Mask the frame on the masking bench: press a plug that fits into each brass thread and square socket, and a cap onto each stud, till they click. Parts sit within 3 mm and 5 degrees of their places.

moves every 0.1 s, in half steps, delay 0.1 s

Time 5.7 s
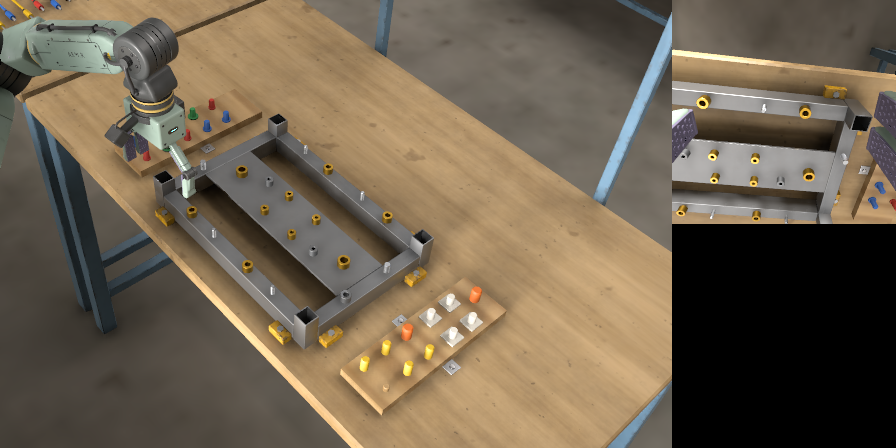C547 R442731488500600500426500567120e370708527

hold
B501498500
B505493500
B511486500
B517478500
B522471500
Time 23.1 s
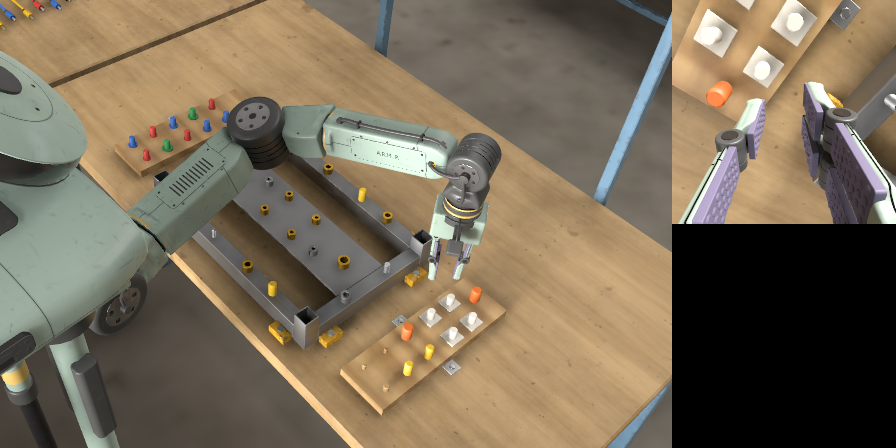C547 R565764471500600500402500522029e481721505

R513520481
hold
R500500500
hold
R500504500
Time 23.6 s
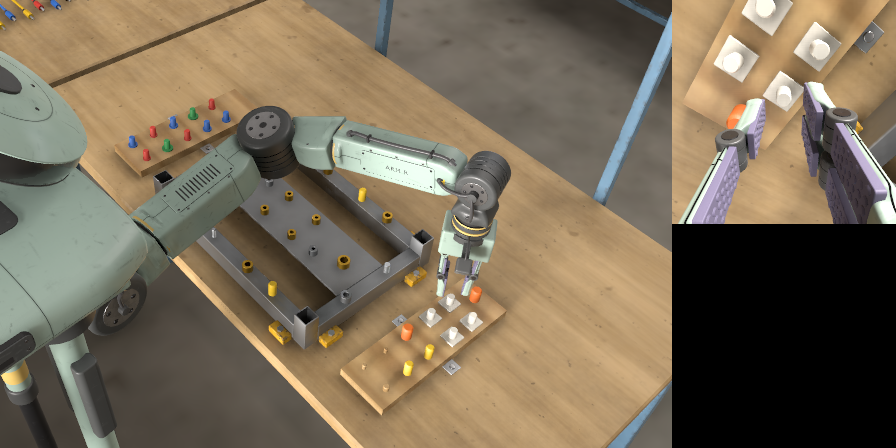C547 R568767467500600500402500522029e486723502

R500522502
R502542504
R502546504
R500536500500500500472
R500518500
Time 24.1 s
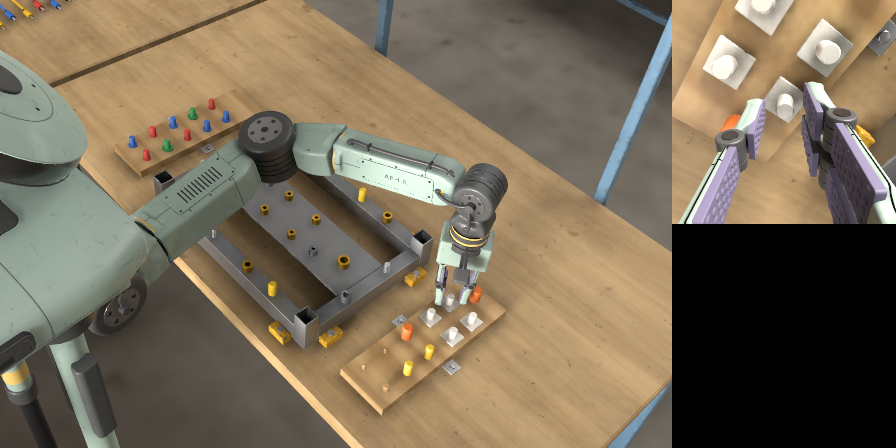C547 R568775467500600500402500522029e486726503

R500508500
hold
hold
hold
hold
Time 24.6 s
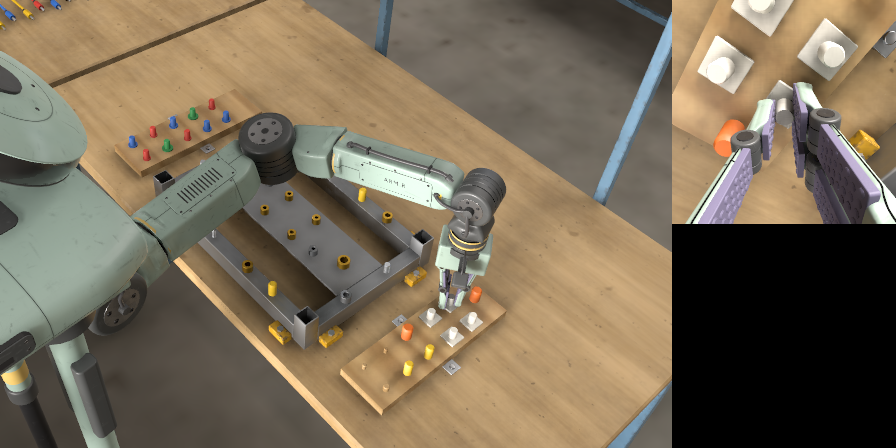C547 R568776467500600500402500522013e486728503

hold
R500478498e500482494
R498454502e497470492
R491432519
R483430539
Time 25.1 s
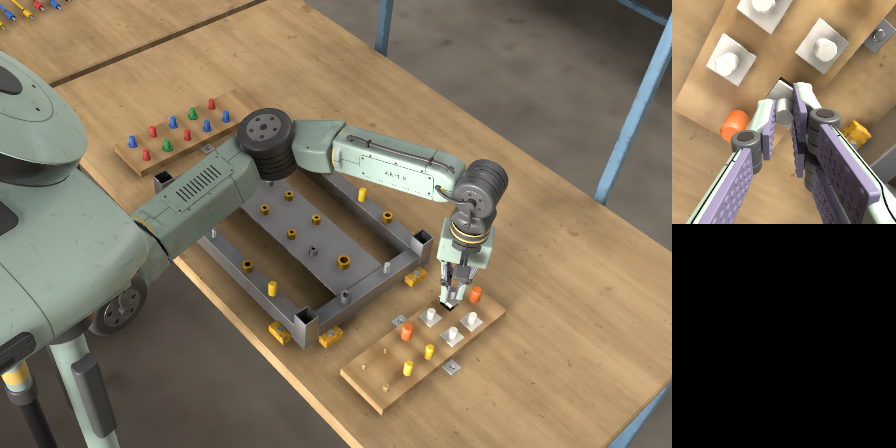C547 R568770468500600500402500522012e485725503

R475436564
R466444581
R463452587e454478530
R464462581e458480525
R471478568e466488521
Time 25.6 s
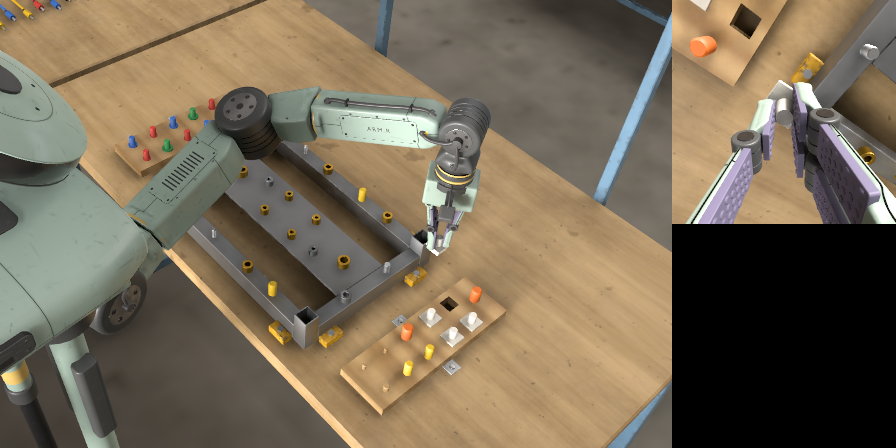C547 R560755486501600499402501522012e476718508

R478490552502500502500e477492514
R488498529
hold
hold
R502500500
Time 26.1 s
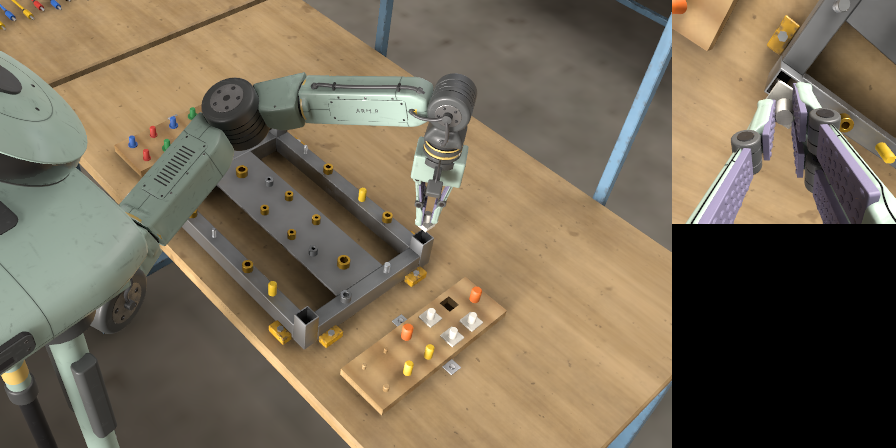C547 R556753495500600500402500522012e471716511

hold
R500504500
R498526500
R498546502
R500552502
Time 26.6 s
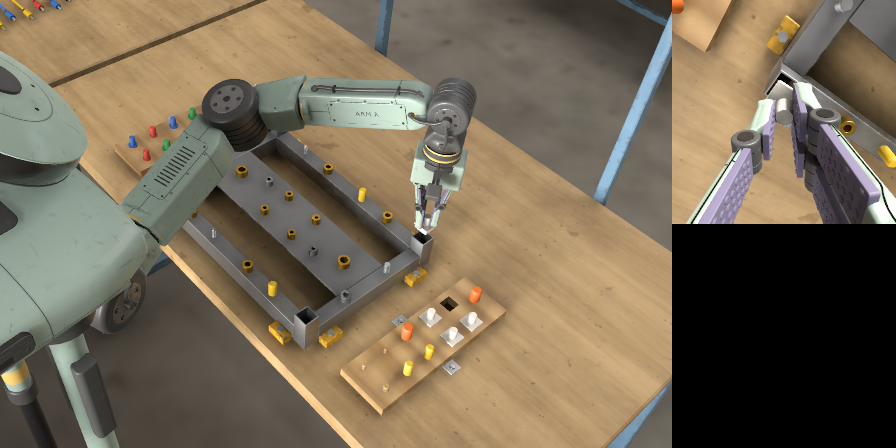C547 R556756495500600500402500522012e471717512

R500542500
R500538500
R500534500
R500532502
hold
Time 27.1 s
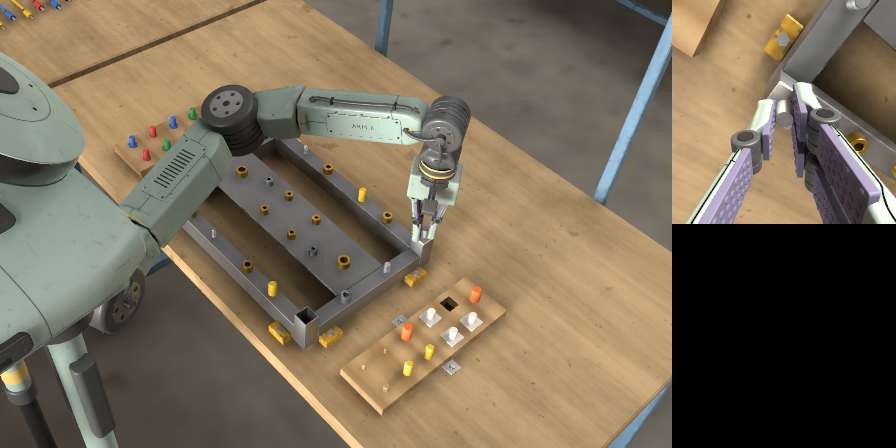C547 R556764495501600500402501522012e470723514

hold
R500514504
R500504504500500500511e496494500
R500502504
R500500504500500500500
